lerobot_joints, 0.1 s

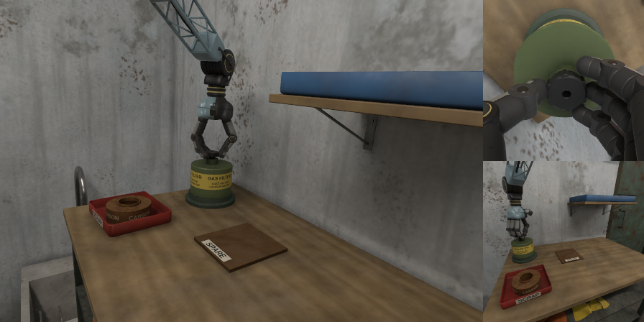R joints -3 57 20 67 -19 60 -116, 882 201 169, -1 0 -100, -77 64 1, 38, tips 0 -28 175, 30 21 177, 0 33 179, -30 22 177. Torso joints 591. Camera 360 -614 379, 60 76 -24, 79 -61 6
{"j1.pos": -3.3, "j2.pos": 57.3, "j3.pos": 20.0, "j4.pos": 66.6, "j5.pos": -19.3, "j6.pos": 59.9, "j7.pos": -115.7, "grip.pos": 25, "thumb_x.pos": 0.0, "thumb_y.pos": -28.1, "thumb_z.pos": 175.5, "index_x.pos": 30.3, "index_y.pos": 21.4, "index_z.pos": 176.6, "middle_x.pos": 0.0, "middle_y.pos": 33.0, "middle_z.pos": 178.7, "ring_x.pos": -30.3, "ring_y.pos": 21.9, "ring_z.pos": 176.5, "t1.pos": 590.9}

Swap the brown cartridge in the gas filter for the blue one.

{"j1.pos": -5.9, "j2.pos": 56.4, "j3.pos": 14.7, "j4.pos": 67.1, "j5.pos": -14.2, "j6.pos": 58.9, "j7.pos": -93.6, "grip.pos": 15, "thumb_x.pos": 0.0, "thumb_y.pos": -24.7, "thumb_z.pos": 174.5, "index_x.pos": 30.3, "index_y.pos": 24.6, "index_z.pos": 177.1, "middle_x.pos": 0.0, "middle_y.pos": 24.4, "middle_z.pos": 176.7, "ring_x.pos": -30.3, "ring_y.pos": 25.0, "ring_z.pos": 177.0, "t1.pos": 590.8}
